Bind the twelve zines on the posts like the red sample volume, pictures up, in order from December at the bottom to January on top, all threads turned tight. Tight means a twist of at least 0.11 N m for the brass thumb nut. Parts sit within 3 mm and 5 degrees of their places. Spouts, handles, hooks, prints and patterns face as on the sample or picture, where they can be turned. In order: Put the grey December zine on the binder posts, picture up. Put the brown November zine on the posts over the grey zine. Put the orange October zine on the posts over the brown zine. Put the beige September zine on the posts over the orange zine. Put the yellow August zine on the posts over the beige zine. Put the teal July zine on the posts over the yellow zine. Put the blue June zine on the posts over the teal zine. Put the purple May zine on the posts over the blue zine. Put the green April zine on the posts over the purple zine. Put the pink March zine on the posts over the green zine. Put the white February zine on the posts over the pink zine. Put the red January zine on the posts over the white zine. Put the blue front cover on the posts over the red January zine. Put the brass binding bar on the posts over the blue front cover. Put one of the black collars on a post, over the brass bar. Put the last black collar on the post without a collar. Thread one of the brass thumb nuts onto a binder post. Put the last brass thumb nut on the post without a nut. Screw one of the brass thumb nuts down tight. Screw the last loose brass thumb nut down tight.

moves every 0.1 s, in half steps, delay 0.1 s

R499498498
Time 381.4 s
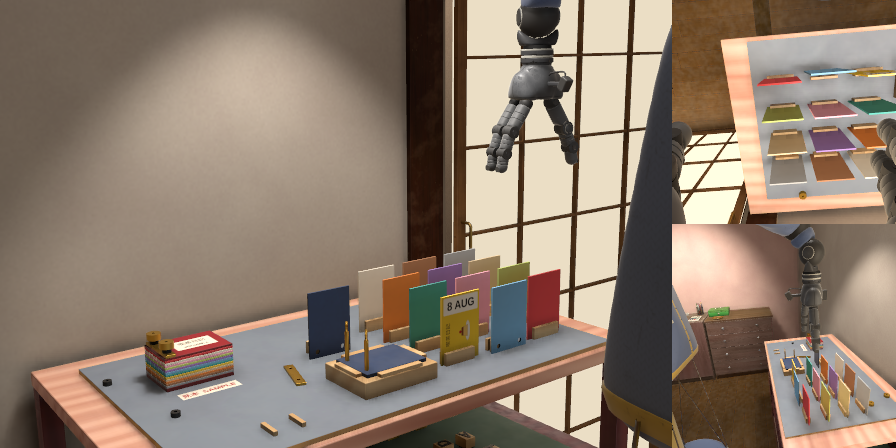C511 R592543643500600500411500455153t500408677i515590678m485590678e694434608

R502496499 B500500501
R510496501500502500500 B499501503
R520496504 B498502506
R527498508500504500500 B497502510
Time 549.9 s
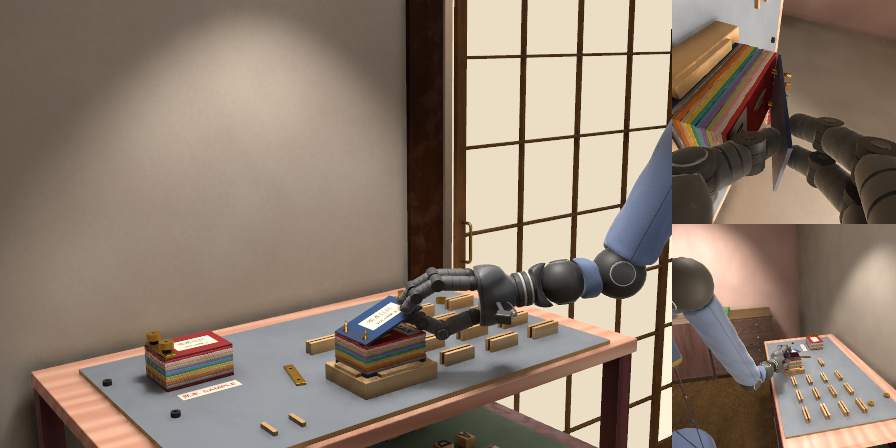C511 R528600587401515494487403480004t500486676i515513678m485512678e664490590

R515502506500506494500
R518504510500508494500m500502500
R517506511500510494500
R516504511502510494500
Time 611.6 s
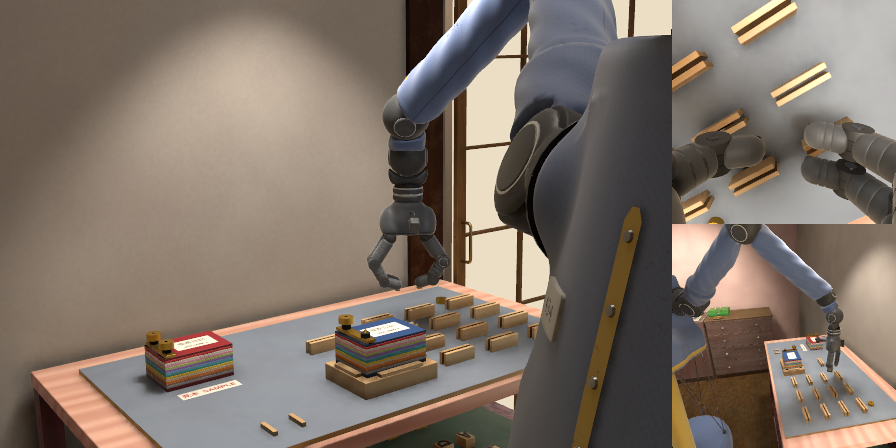C511 R534608654500600499401500488028t500474658i515524660m485525660e583452580

R548516598502452501500
R548516598504454501500
R547516595504456501500
R547514593502458499500
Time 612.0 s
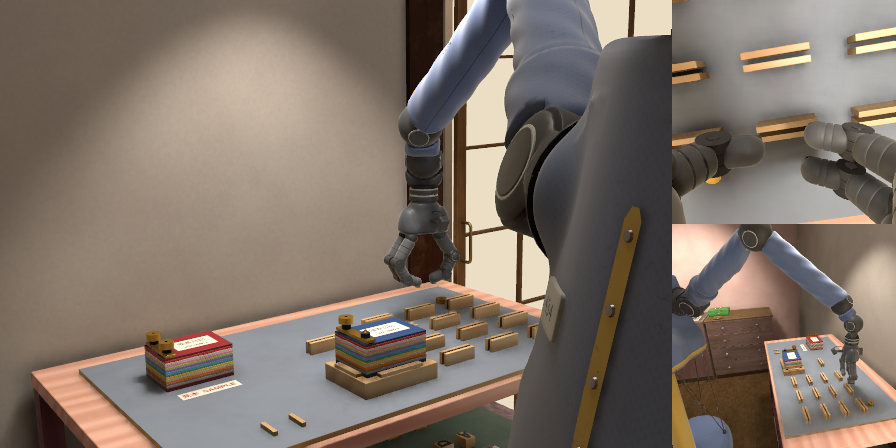C511 R545613678499600499413499451028t500474658i515524660m485525660e575460586

R544518590502462499500
R542526583502468501500
R532532562504478501500
R518534537504486501500
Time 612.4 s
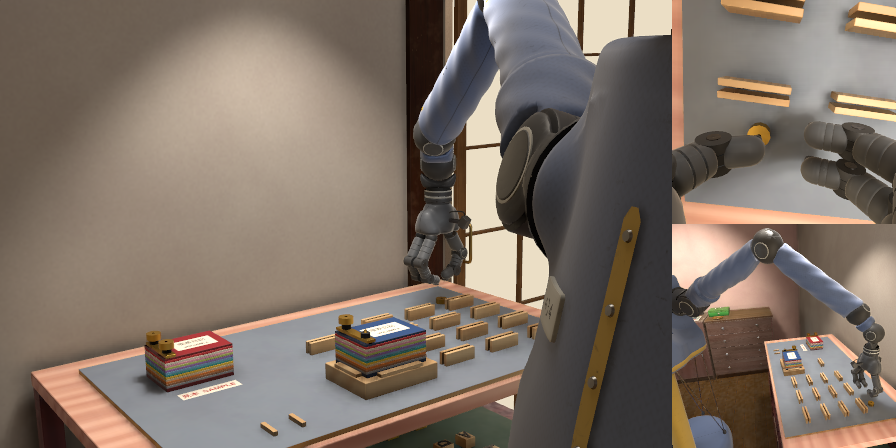C511 R553617694500600499426499433028t500474658i515524660m485525660e569472592

R509524513
R501510502502498499500
R501500498
hold
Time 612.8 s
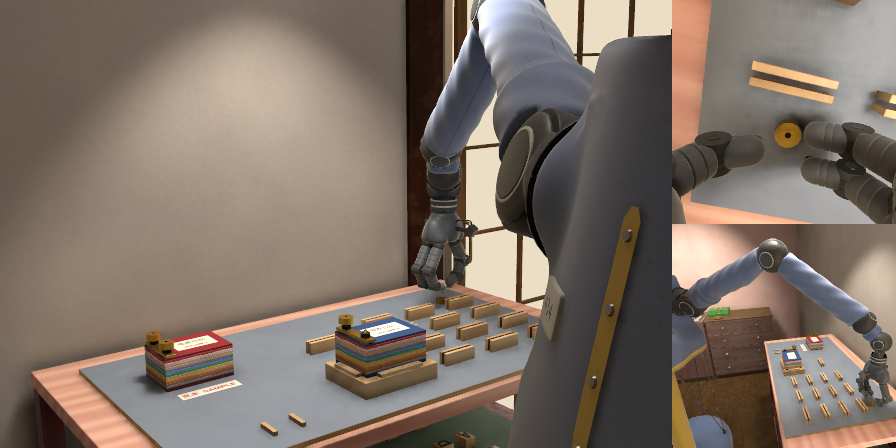C511 R555622697500600500429500429028t500474658i515524660m485525660e568475594

hold
hold
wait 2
R497494497
hold
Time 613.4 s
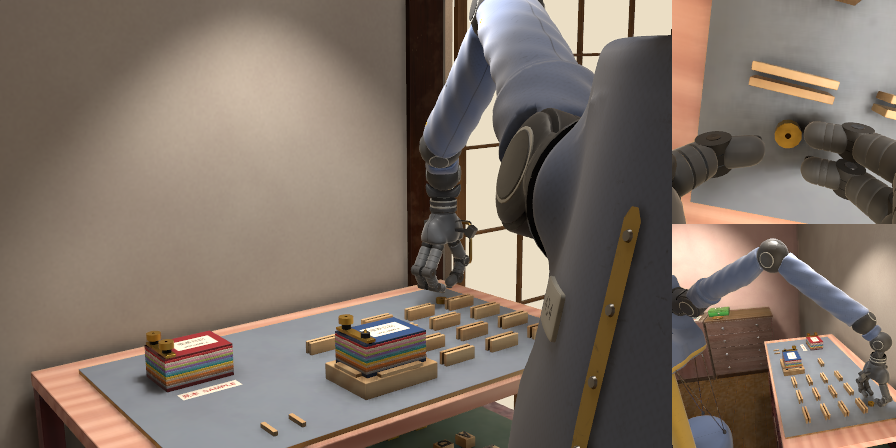C511 R555622697500600500429500430028t500474658i515524660m485525660e568475594

R499496498
hold
hold
R499510498
R499522498
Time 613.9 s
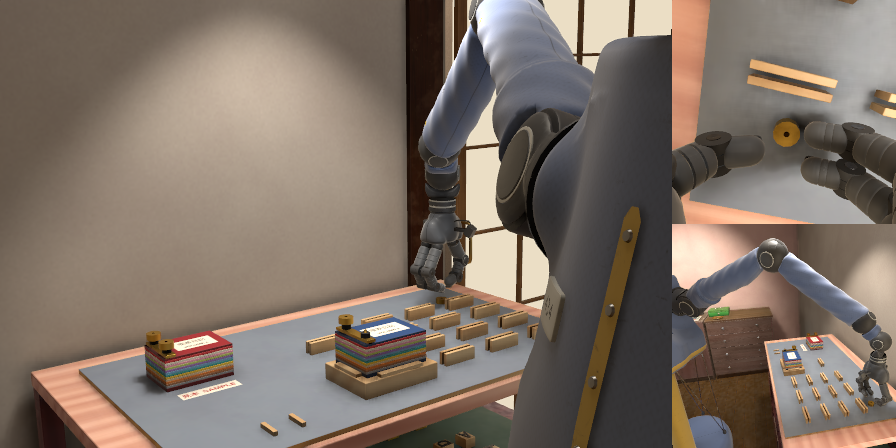C511 R554622697500600500429500430028t500474658i515524660m485525660e568476594

R499532498
R501530498
R501524496
R501516496
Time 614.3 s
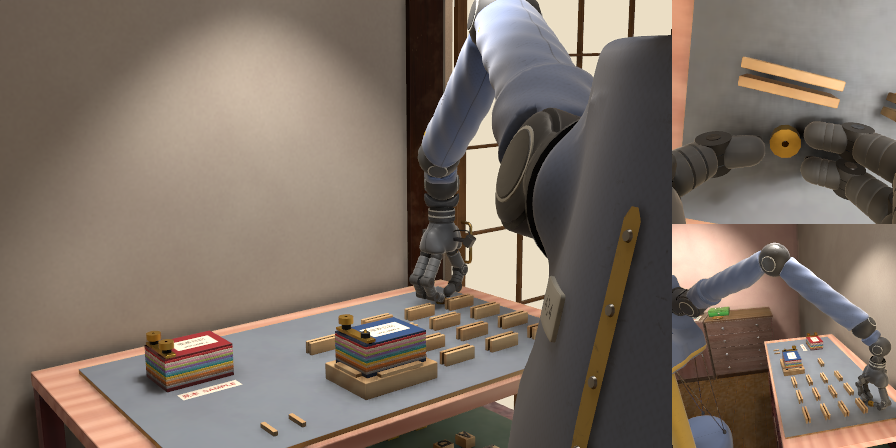C511 R554629697500600500429500430028t500474658i515524660m485525660e568480596

hold
Ri500501501
Rt500499501
Rm500501501
hold
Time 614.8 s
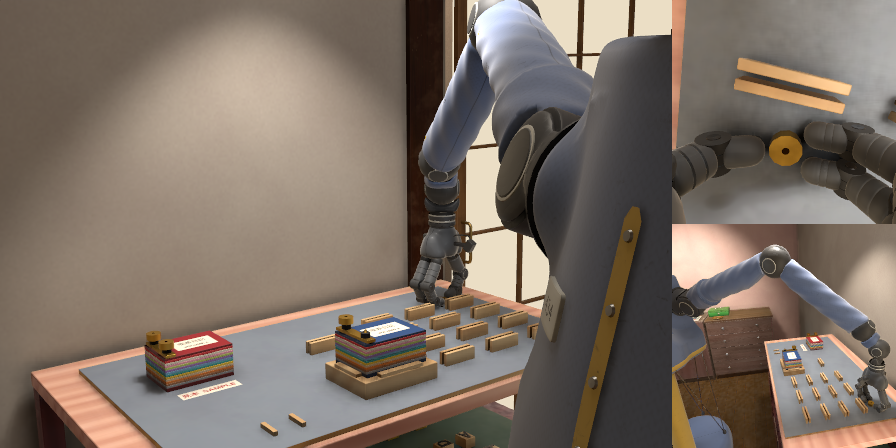C511 R554630697500600500429500430028t500474658i515524660m485525660e568481596

R501500498
R501496498t500504501i500497501m500497501
Rt500505500i500496500m500495500
Ri500495500m500495500
Rt500504500i500495500m500495500
Ri500495500m500495500
Rt500503500i500495500m500495500
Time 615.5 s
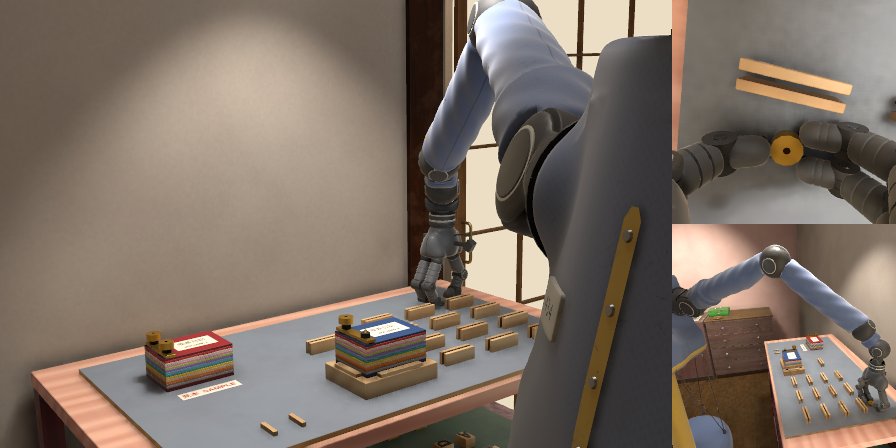C511 R554630697500600500429500430018t500479659i515519660m485519660e568481596

Rt500498500i500498500m500495500
Rt500499500m500499500
Rt500502499i500498499m500499499
Rt500506497i500497498m500498498
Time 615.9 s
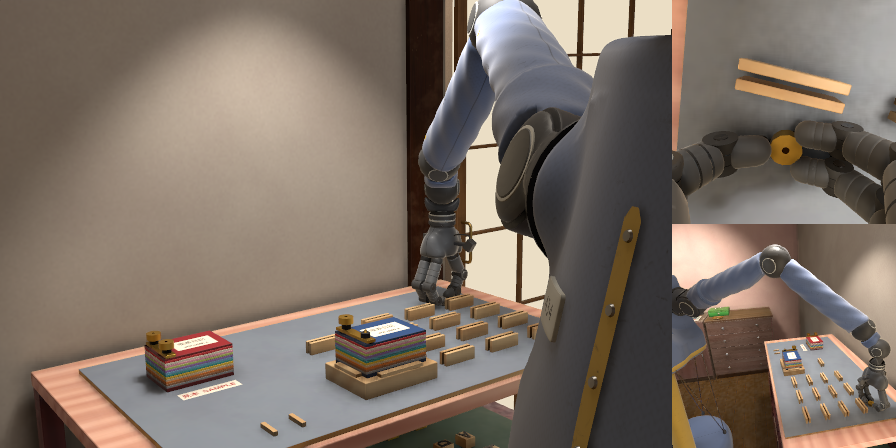C511 R554630697500600500429500430016t500478659i515517660m485516660e568481596

Rt500505497
Rt500505498i500496499m500497499
Rt500504499
R501494498
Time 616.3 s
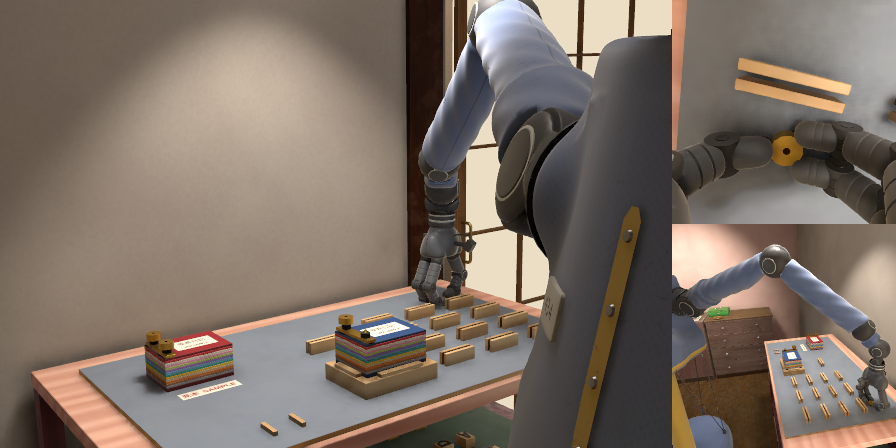C511 R554630697500600500429500430014t500480658i515517660m485516660e568481596

R501490498i500496498m500496498
R501484498
R501478498i500495497
R501468496
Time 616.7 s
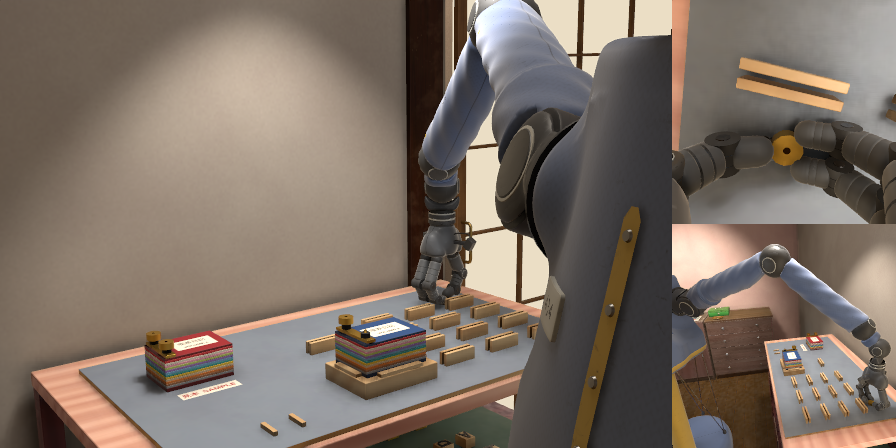C511 R554628697500600500429500430014t500480658i515517660m485516660e568479595

R498456491
R491446468500496500500t500504498e491464487
R477446439500492500500
R469456416500488500500
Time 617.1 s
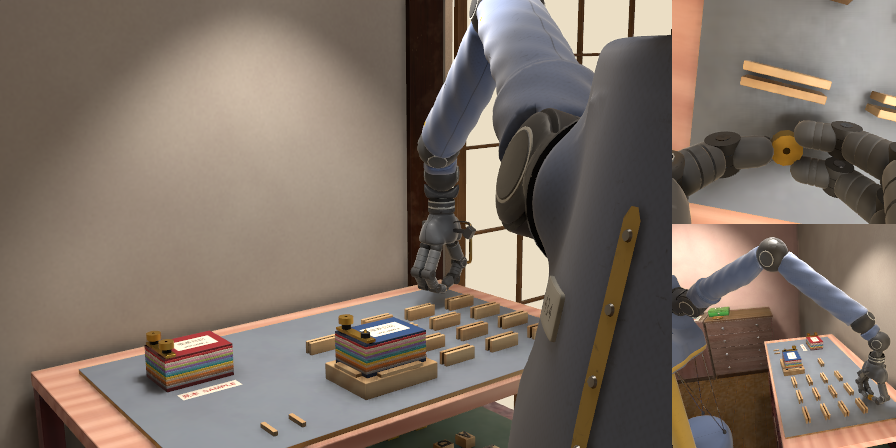C511 R553620693500600500430500428014t500480658i515517660m485516660e568468591

R462468405499486502500t500505498m500495497
R461476401498484501500i500494497
R461478401498482499500
R461478401498480499500m500495498
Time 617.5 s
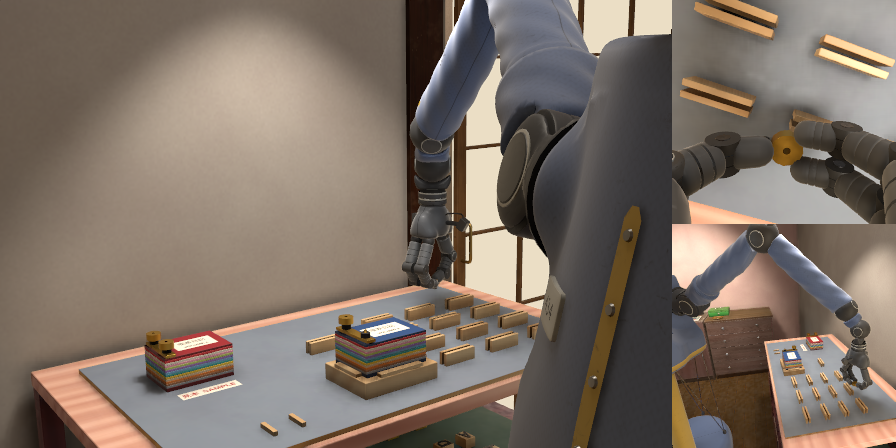C511 R544613673500600501438501421014t500481658i515517660m485516660e569453582

R461478399498480501500
R461478399498480501500
R461476399498480501500e486460471
R461476401498480499500
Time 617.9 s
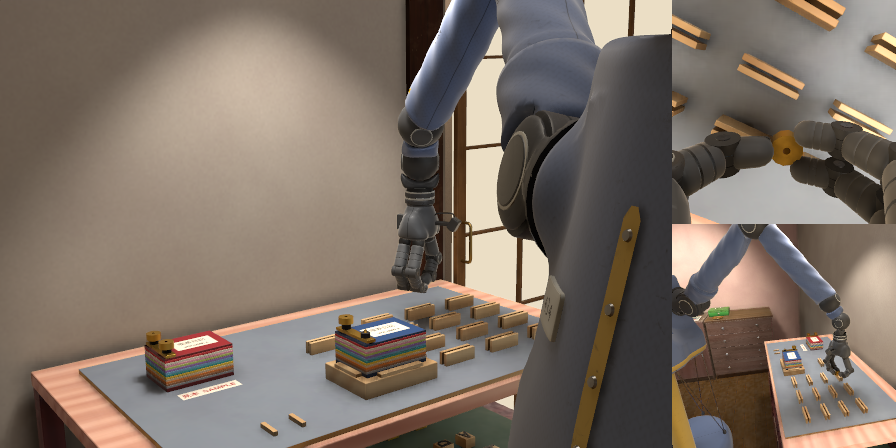C511 R536609653500600501451501413013t500481658i515517660m485516660e568441574

R461478401498478499500
R461478401498478501500
R461478401498478501500
R461476401499478502500
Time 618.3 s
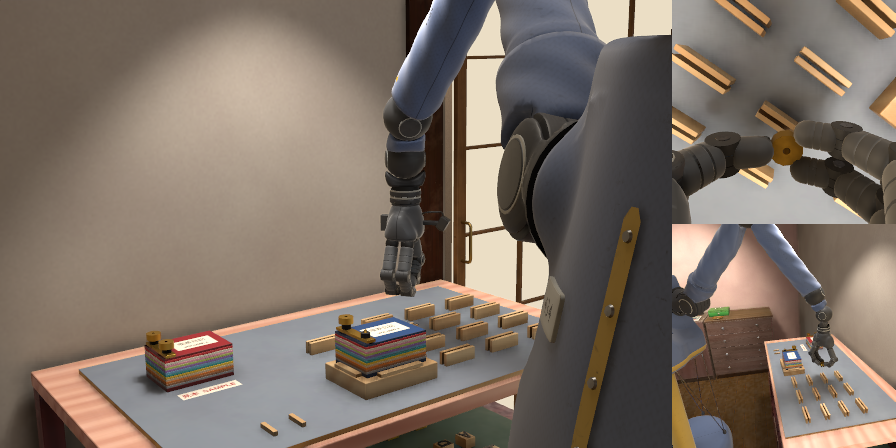C511 R527605632500600501465501406013t500481658i515517660m485516660e566431566

R461476399500478500500
R463476399498480499500
R461478399498480501500e483474474
R461478401498480501500e490478476
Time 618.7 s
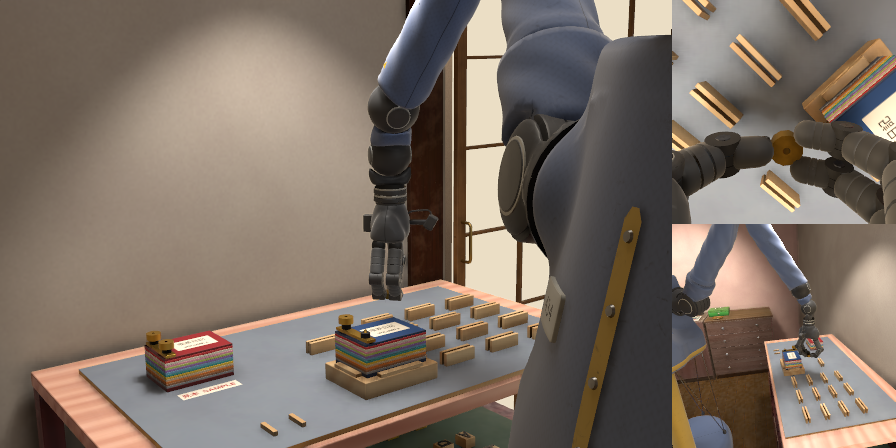C511 R519601611500600501480501402013t500481658i515517660m485516660e564423558

R461478401498482499500e531496495
R463478399498482499500e574522518
R465478402498484501500e592542536
R465484406498486501500e585562552
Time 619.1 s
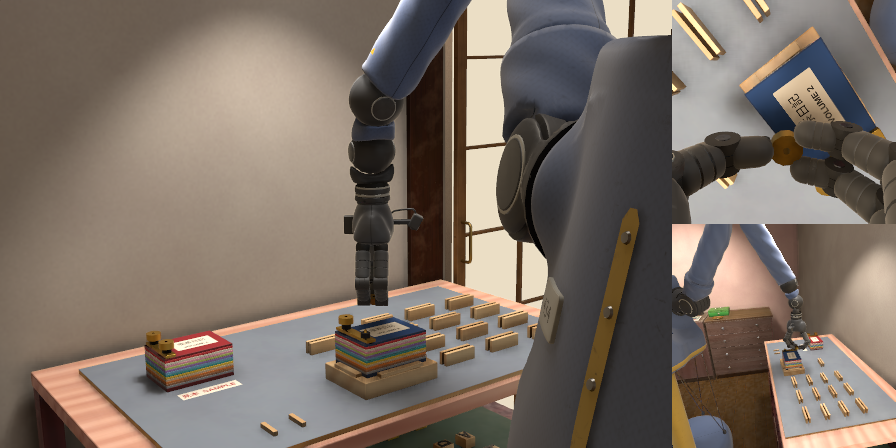C511 R510597590500600501493501400013t500481658i515517660m485516660e576425558

R465494414500488500500e567576564
R475510438500492500500e528562552
R486520464498496499500e495538536
R494516484e485520521
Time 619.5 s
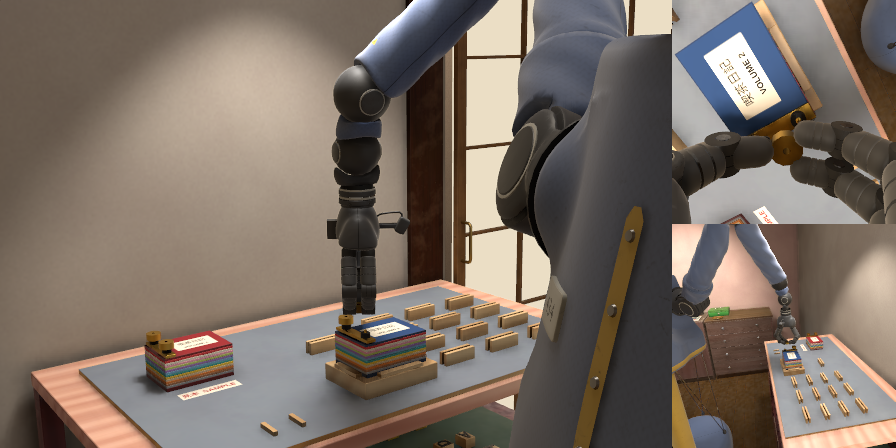C511 R504597575500600501501501400013t500481658i515517660m485516660e584435567

R498504493t500504499m500495497
hold
hold
hold
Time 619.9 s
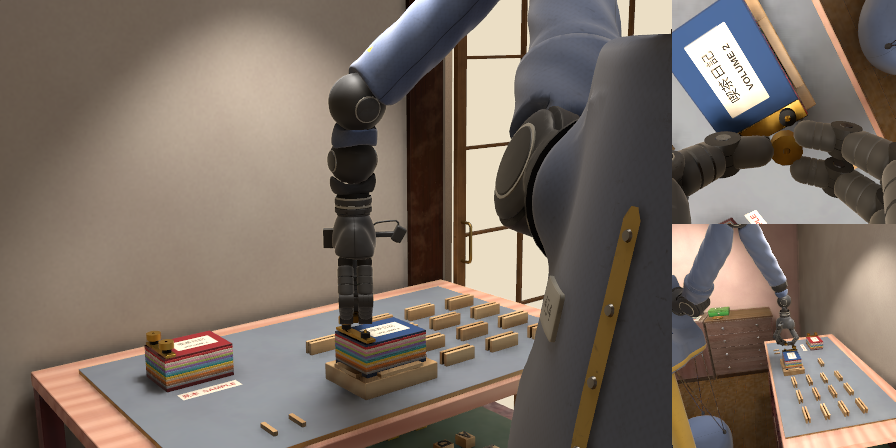C511 R504599574500600500501500400014t500480658i515517660m485516660e583436568

hold
hold
hold
R502498499
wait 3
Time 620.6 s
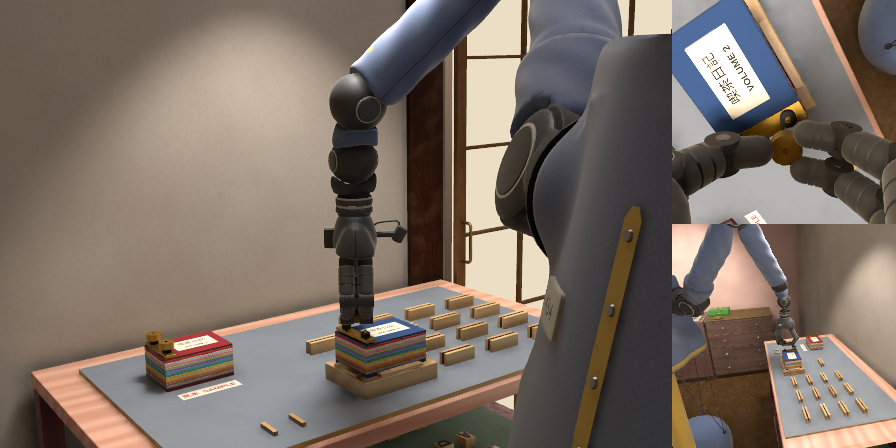C511 R504599574500600500501500400014t500480658i515517660m485516660e583436568

R516504496
R529510494
R525510495
R511506499
R502506499
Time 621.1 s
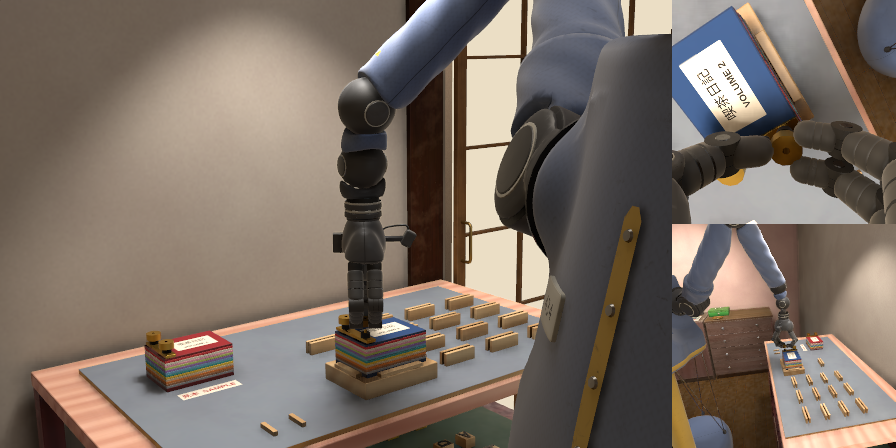C511 R508601574500600500501500400014t500480658i515517660m485516660e585437568

R501506498
R501504498
R501502498
R501502498
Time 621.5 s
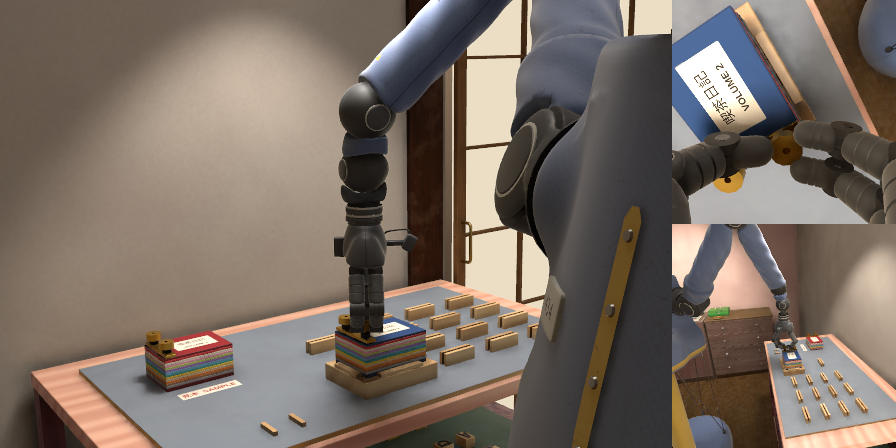C511 R508603574500600500501500400014t500480658i515517660m485516660e585438569

R501504498
hold
R501500498502506501500
R502500499502540501500
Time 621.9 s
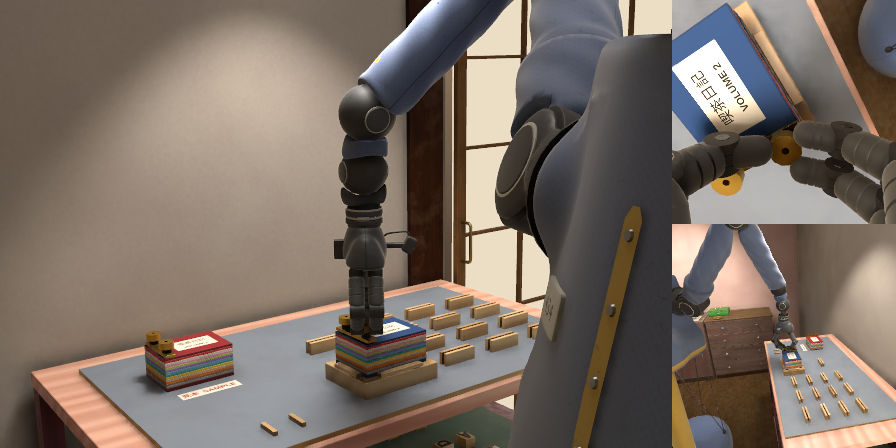C511 R508604574500600500501500400014t500480659i515516660m485516660e584438569

R502500499500576500500
R502500499500596500500
R502500499500600500500
R502500499500600500500
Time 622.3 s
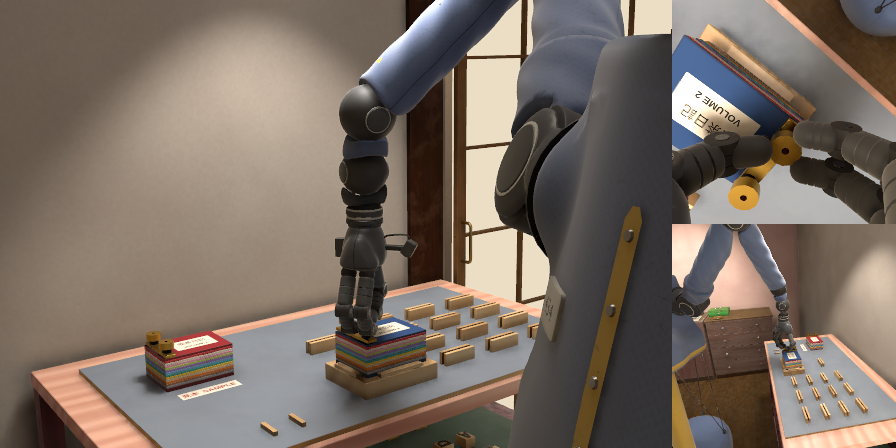C511 R508604574500600500449500414014t500480659i515516660m485516660e587440571

R502500499500600500500
R503500497501600498500
R501500496501600498500
R501500496500598500500
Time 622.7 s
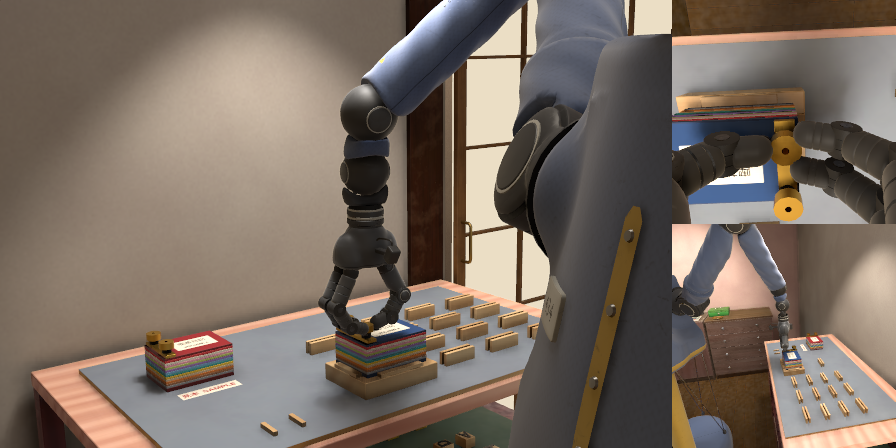C511 R508604574500600500405500468014t500480659i515516660m485516660e589443572

R501498496500568500500
R502498499500530500500
hold
hold
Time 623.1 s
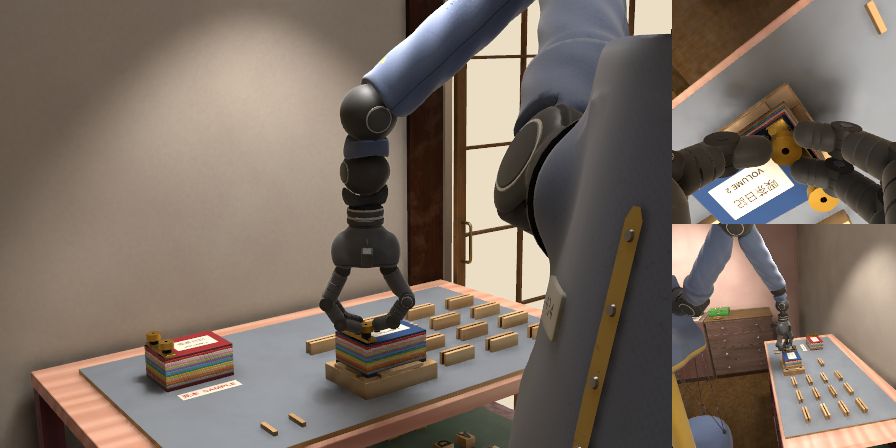C511 R508604574499600500400499507014t500480659i515516660m485516660e590444573

Rt500503499i500496498m500497499
Rt500501500i500499500m500499500
R501500498t500499500i500501500m500501500
Rt500497500i500503500m500503500
Rt500496500i500504500m500504500
Rt500494501i500507500m500507500
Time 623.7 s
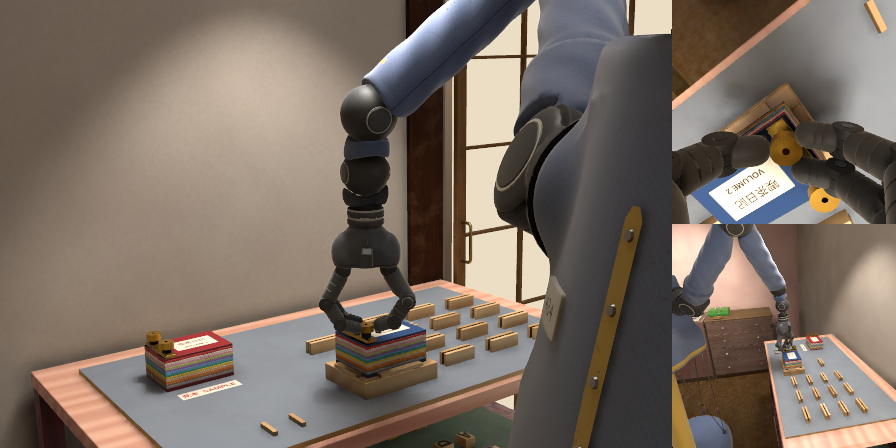C511 R508604574500600500400500507019t500477659i515519660m485518660e590444573

Rt500497500m500506500
hold
hold
hold
R501492498
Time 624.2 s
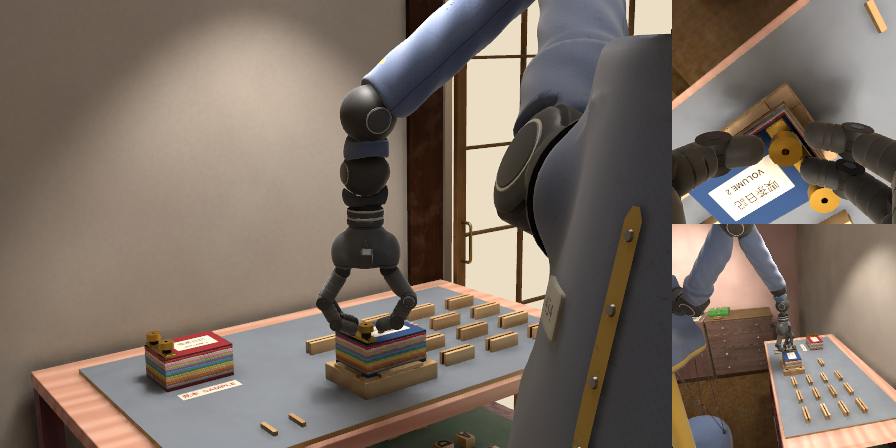C511 R508604574500600500400500507028t500474659i515524660m485524660e590444573

R501482498
R501466496
R503446497
R503436497
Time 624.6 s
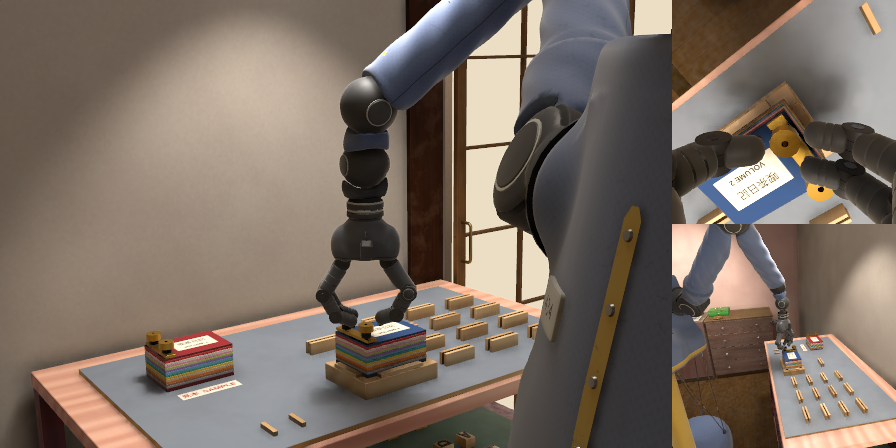C511 R508598574500600500400500507028t500474659i515524660m485524660e593440569

R501446498e520486481
R501468498e516504496
R500486500e507510504
hold
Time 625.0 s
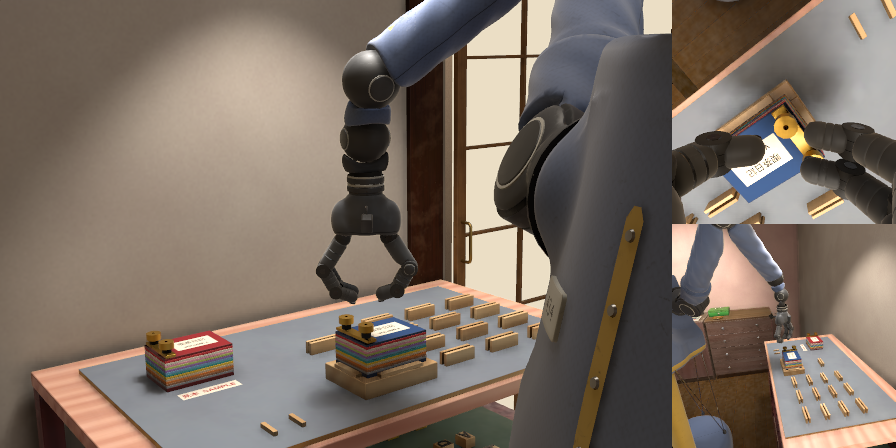C511 R508590574500600500400500507028t500474659i515524660m485524660e597438566

hold
hold
Rt500499501i500502501m500502501
Rt500488511i500513511m500513511
Rt500466520i500536520m500536520
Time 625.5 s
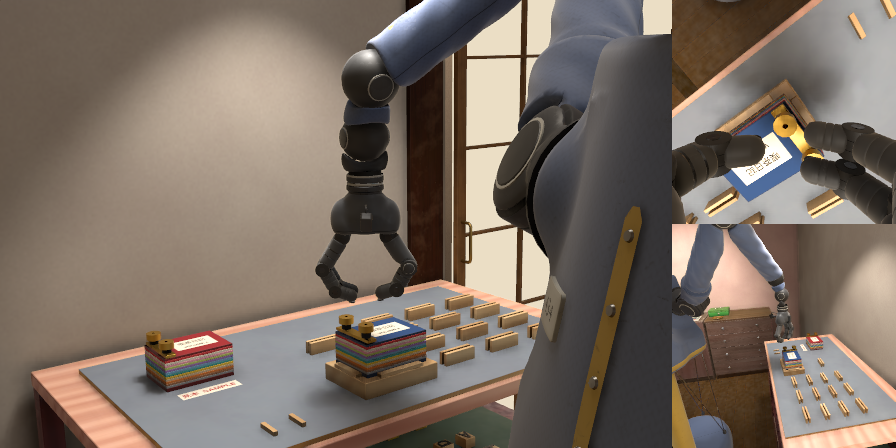C511 R508590574500600500400500507030t500473660i515525661m485525661e597438566

Rt500446517i500554517m500554517
Rt500449507i500547508m500548508
Ri500528500
Rt500485496i500516497m500515497
